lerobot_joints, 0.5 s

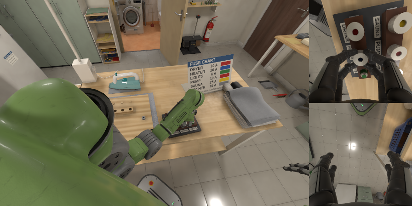R joints 29 -7 84 39 111 158 27, 468 -414 205, 0 1 -100, 58 81 1, 126, tips 18 -74 147, 18 74 147, -18 74 147, -18 -74 147. L joints -10 -1 42 68 125 141 -5, 509 117 66, -1 0 -100, 78 63 -1, 13, tips 19 14 146, 18 -15 146, -18 -13 146, -18 14 146. Torso joints 821. Base. Head 37 53. Camera 93 43 774, 48 37 -80, 60 -80 0
{"right_j1.pos": 29.4, "right_j2.pos": -6.6, "right_j3.pos": 84.0, "right_j4.pos": 39.2, "right_j5.pos": 111.4, "right_j6.pos": 158.4, "right_j7.pos": 27.4, "right_grip.pos": 100, "right_thumb_x.pos": 18.4, "right_thumb_y.pos": -73.9, "right_thumb_z.pos": 146.7, "right_index_x.pos": 18.4, "right_index_y.pos": 73.7, "right_index_z.pos": 146.7, "right_middle_x.pos": -18.4, "right_middle_y.pos": 73.7, "right_middle_z.pos": 146.7, "right_ring_x.pos": -18.4, "right_ring_y.pos": -73.7, "right_ring_z.pos": 146.7, "left_j1.pos": -10.4, "left_j2.pos": -0.9, "left_j3.pos": 42.2, "left_j4.pos": 68.1, "left_j5.pos": 125.2, "left_j6.pos": 141.4, "left_j7.pos": -5.4, "left_grip.pos": 10, "left_thumb_x.pos": 19.0, "left_thumb_y.pos": 13.8, "left_thumb_z.pos": 146.1, "left_index_x.pos": 18.4, "left_index_y.pos": -15.0, "left_index_z.pos": 146.2, "left_middle_x.pos": -18.4, "left_middle_y.pos": -13.0, "left_middle_z.pos": 146.2, "left_ring_x.pos": -18.4, "left_ring_y.pos": 13.7, "left_ring_z.pos": 146.1, "t1.pos": 821.5, "forward.pos": 0.0, "left.pos": 0.0, "turn_left.pos": 0.0, "pan.pos": 37.1, "tilt.pos": 52.7}

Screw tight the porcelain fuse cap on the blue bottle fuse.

{"right_j1.pos": 29.3, "right_j2.pos": -6.5, "right_j3.pos": 83.9, "right_j4.pos": 39.2, "right_j5.pos": 111.4, "right_j6.pos": 158.4, "right_j7.pos": 27.5, "right_grip.pos": 100, "right_thumb_x.pos": 18.4, "right_thumb_y.pos": -73.8, "right_thumb_z.pos": 146.7, "right_index_x.pos": 18.4, "right_index_y.pos": 73.6, "right_index_z.pos": 146.7, "right_middle_x.pos": -18.4, "right_middle_y.pos": 73.6, "right_middle_z.pos": 146.7, "right_ring_x.pos": -18.4, "right_ring_y.pos": -73.6, "right_ring_z.pos": 146.7, "left_j1.pos": -10.6, "left_j2.pos": -5.3, "left_j3.pos": 51.7, "left_j4.pos": 60.2, "left_j5.pos": 129.0, "left_j6.pos": 135.6, "left_j7.pos": -64.2, "left_grip.pos": 0, "left_thumb_x.pos": 18.9, "left_thumb_y.pos": 10.0, "left_thumb_z.pos": 145.2, "left_index_x.pos": 18.4, "left_index_y.pos": -9.1, "left_index_z.pos": 144.4, "left_middle_x.pos": -18.4, "left_middle_y.pos": -6.2, "left_middle_z.pos": 144.4, "left_ring_x.pos": -18.4, "left_ring_y.pos": 8.9, "left_ring_z.pos": 144.1, "t1.pos": 821.5, "forward.pos": 0.0, "left.pos": 0.0, "turn_left.pos": 0.0, "pan.pos": 37.1, "tilt.pos": 52.7}
